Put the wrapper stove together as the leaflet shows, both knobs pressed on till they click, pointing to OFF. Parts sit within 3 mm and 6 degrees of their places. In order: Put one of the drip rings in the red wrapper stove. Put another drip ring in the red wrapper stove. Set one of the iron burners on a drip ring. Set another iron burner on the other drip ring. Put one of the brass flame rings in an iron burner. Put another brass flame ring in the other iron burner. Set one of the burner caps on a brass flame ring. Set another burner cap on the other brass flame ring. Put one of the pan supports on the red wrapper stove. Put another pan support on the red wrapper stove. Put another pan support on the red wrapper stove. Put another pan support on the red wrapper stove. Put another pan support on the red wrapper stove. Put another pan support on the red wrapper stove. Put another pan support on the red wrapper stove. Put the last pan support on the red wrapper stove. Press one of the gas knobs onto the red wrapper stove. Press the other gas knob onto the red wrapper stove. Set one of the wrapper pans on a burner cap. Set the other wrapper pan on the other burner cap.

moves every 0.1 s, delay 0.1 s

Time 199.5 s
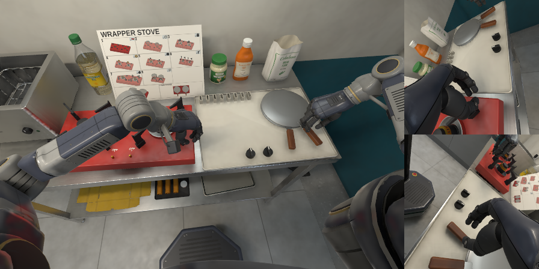C557 R595633344500600500401500490023t515528624i524566625m506566625r490540566l479539560e613588275 L492629327500600500417499444008t516462622i523440624m506439624r490460565l479461558e401597283 E493557

R499500499 L559524506500516499500e545500529
L559524506501516499500e548499526
L559523506501515499500e552497522
L556522507501514499500e553496517
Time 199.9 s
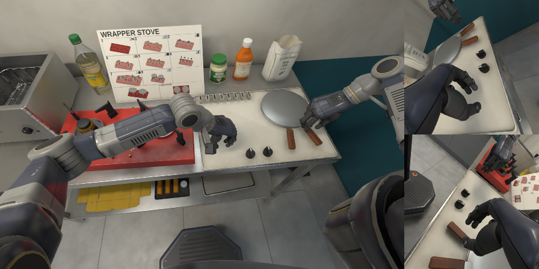C557 R595633344500600500401500490023t515528624i524566625m506566625r490540566l479539560e613588275 L516639330499600499407499463023t514472625i523434626m506434625r490460566l479461559e421596297 E493557

L551521507501513499500
L540519505501511499500
L527515503501507498500
L514509502500503498500
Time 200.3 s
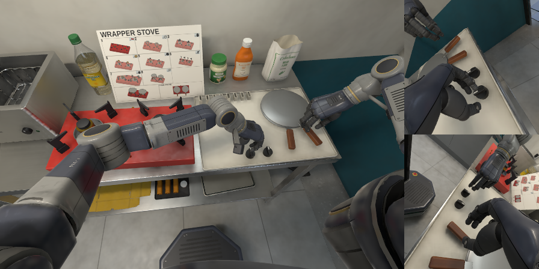C557 R595633344500600500401500490023t515528624i524566625m506566625r490540566l479539560e613588275 L542650332499600500401499486024t514473625i523434626m506434625r490460566l479461559e444595302 E493557

L504503501500501499500
hold
hold
hold
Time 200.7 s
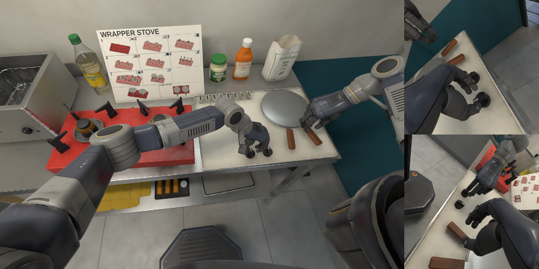C557 R595633344500600500401500490023t515528624i524566625m506566625r490540566l479539560e613588275 L546653333500600500401500489024t514473625i523434626m506434625r490460566l479461559e448596302 E493557

hold
hold
R498499498
hold
hold
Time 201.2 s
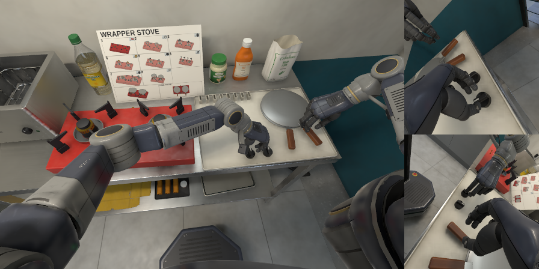C557 R595633344500600500401500490023t515528624i524566625m506566625r490540566l479539560e613588275 L546653333500600500401500489024t514473625i523434626m506434625r490460566l479461559e448596302 E493557

hold
R499499499 L499505498
L499511497t501498500i500501500m500502500
L499512497
L499510498
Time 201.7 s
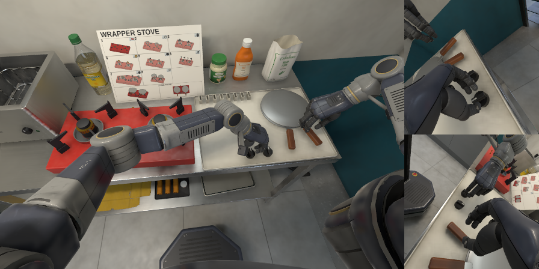C557 R595633344500600500401500490023t515528624i524566625m506566625r490540566l479539560e613588275 L546655333500600500401500489023t515472625i523434626m506434625r490460566l479461559e449597301 E493557

L499506499
hold
hold
Lt500495500i500505500m501504500
Lt500494500i500506500m500505500
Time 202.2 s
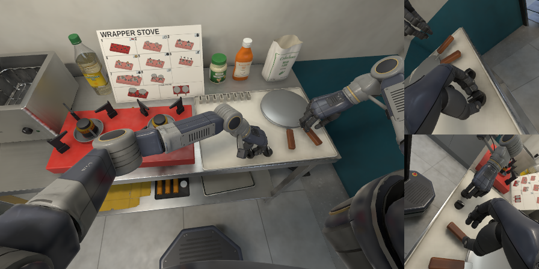C557 R595633344500600500401500490023t515528624i524566625m506566625r490540566l479539560e613588275 L546658333500600500401500489020t515471625i523435626m506436625r490460566l479461559e449598301 E493557

Lt500494500i500507500m500505500
Lt500500499i500502499
L499500498500500501500t500493498i500504499m500502499
Lt500489496i499505498m500503498r500500497l500500498
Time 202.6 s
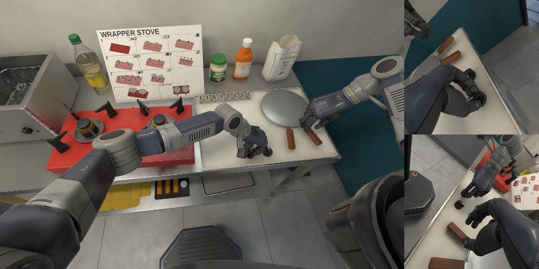C557 R595633344500600500401500490023t515528624i524566625m506566625r490540566l479539560e613588275 L546658333500600500401500489014t515469625i524440626m506440626r490460566l479461559e449598301 E493557

Lt501486496i499506498m500504498l501500497
Lr500500497
L499498499r500500497l501499497
L499490499r500500497
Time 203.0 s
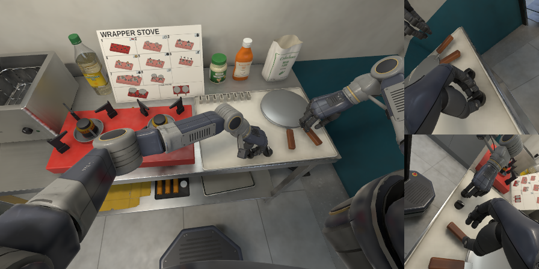C557 R595633344500600500401500490023t515528624i524566625m506566625r490540566l479539560e613588275 L546658332499600500401499489013t515468625i524439626m506441625r490460563l479461557e449598301 E493557

L500481499l500500498e498491506
L499479499r500500497l500500498e498489507
L499482499
L499489499r500499497l500499498
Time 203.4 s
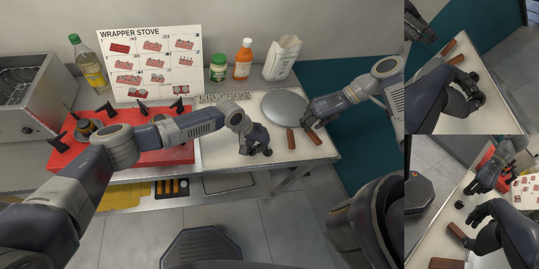C557 R595633344500600500401500490023t515528624i524566625m506566625r490540566l479539560e613588275 L546652333499600500401499489013t515468625i524439626m506441625r490460560l479460554e448595303 E493557

hold
hold
Lr500499499l500499499
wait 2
Lr499499499l500500499
L498500498
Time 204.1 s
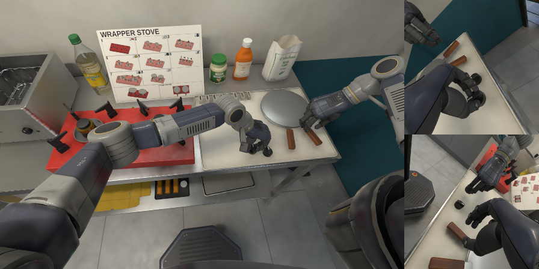C557 R595633344500600500401500490023t515528624i524566625m506566625r490540566l479539560e613588275 L546650333499600500401499489013t515468625i524439626m506441625r490458557l478458551e448594303 E493557

hold
hold
hold
L490495498
L478491497500501500500
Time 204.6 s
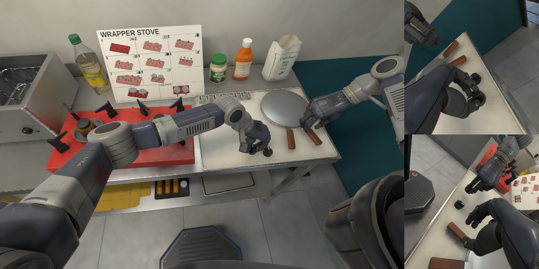C557 R595633344500600500401500490023t515528624i524566625m506566625r490540566l479539560e613588275 L546650332499600500401499489013t515468625i524439626m506441625r490458556l478458551e448594303 E493557

L464486496
L452482495500501500500e457501494
L445480495e451499491
R498499498 L441478494500501500500e451500486
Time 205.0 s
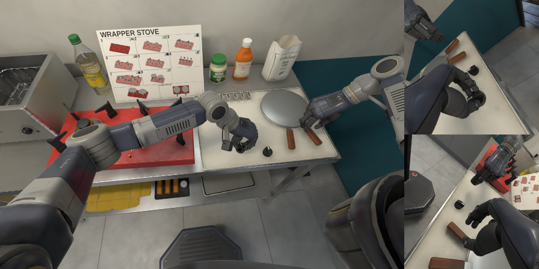C557 R594633344500600500401500490023t515528624i524566625m506566625r490540566l479539560e613588275 L534645331500600500400500490013t515468625i524439626m506441625r490458556l478458551e433595301 E493557

R492503497 L440478494500502500500e452499482
R485508495 L440477494e455497480
R475513492 L440477494499501500500e458496478
R466517489 L439479494e462496475
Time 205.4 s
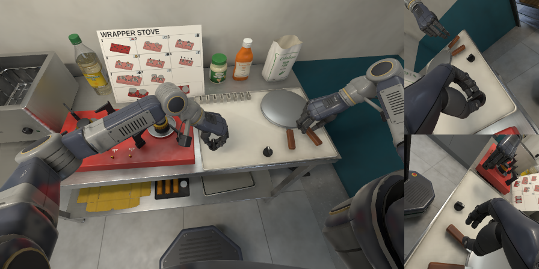C557 R592634343500600500401500490023t515528624i524566625m506566625r490540566l479539560e613590274 L509636330500600501400500492013t515468625i524439626m506441625r490458556l478458551e412595293 E493557

R459521487 L438483495499502501500e465497472
R456524487 L437489495e468498469
R460524488 L437498494e471501464
R467521490 L436506494499502500500e476503462
